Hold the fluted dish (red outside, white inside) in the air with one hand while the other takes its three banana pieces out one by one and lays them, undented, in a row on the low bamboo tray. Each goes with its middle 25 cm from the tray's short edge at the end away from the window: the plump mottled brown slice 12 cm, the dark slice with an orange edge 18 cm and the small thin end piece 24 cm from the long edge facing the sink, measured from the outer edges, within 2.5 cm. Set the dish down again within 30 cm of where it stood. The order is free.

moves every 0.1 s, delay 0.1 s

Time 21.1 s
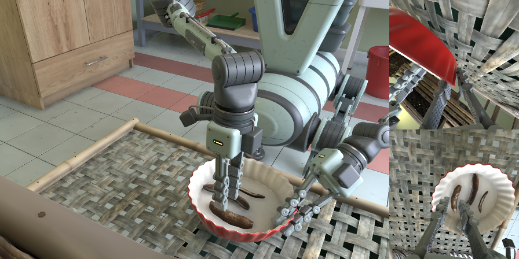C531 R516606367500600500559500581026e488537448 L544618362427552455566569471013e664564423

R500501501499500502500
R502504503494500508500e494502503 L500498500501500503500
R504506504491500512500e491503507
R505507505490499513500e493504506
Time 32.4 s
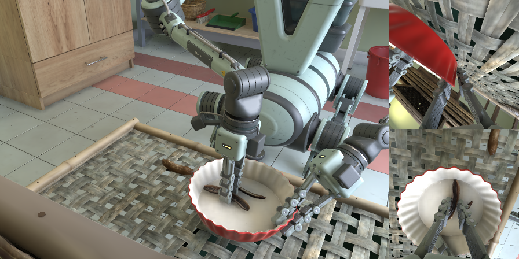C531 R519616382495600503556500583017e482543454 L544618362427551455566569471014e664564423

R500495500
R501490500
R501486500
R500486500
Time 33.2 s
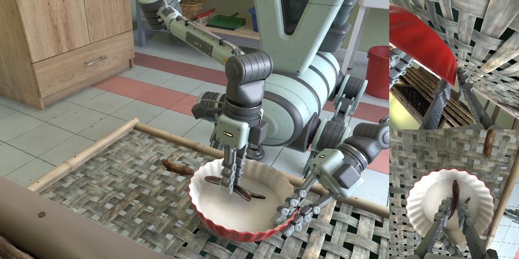C531 R520610381495600503556500583017e481540453 L544618362427551455566569471014e664564423

hold
R494487506
R485477513
R473479520500499499500
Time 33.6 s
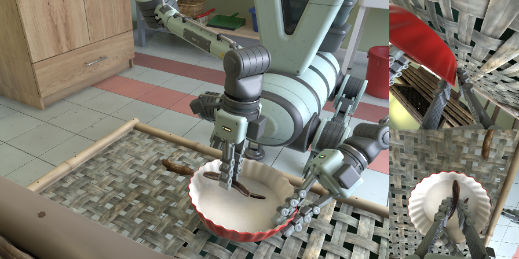C531 R517604384495600502556500583017e476539456 L544618362427551455566569471014e664564423

R464489527500499498500
R460495531499499498500e461496536
R460499532
R460502532500499499500
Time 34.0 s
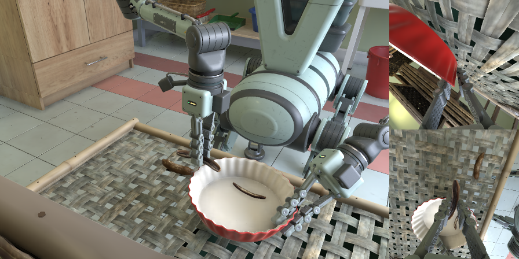C531 R500601397498600501555501584017e460537471 L544618362427551455566569471014e664564423

R461507531500499498500
R467519526500499498500
R474531520500499499500
R484542513
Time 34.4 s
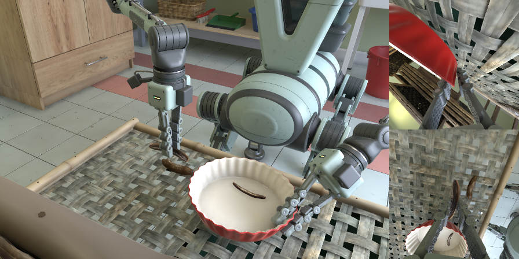C531 R485610409500600500553500585017e451539486 L544618362427551455566569471014e664564423

R493546506
R498540502
R499527501
R500515500
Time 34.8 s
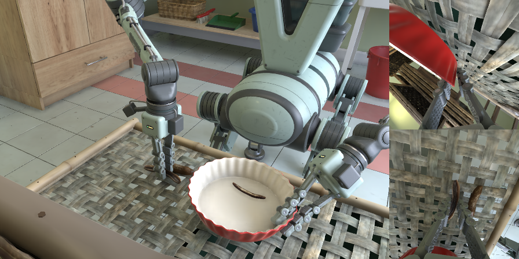C531 R483627410500600500553499585017e454546488 L544618362427551455566569471014e664564423

R500509500
R499505500
R500503500
R500501500
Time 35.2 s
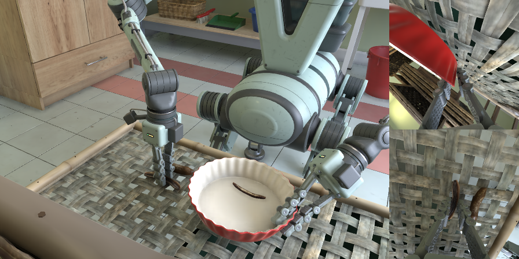C531 R483630410500600500553500585017e455547488 L544618362427551455566569471014e664564423

hold
hold
R500500500500500500507
hold
hold
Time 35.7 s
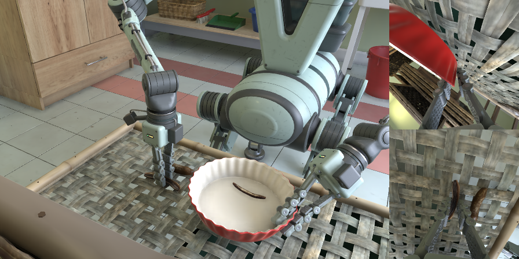C531 R483630410500600500553500585017e455547488 L544618362427551455566569471014e664564423

hold
hold
hold
R501492500e496494500
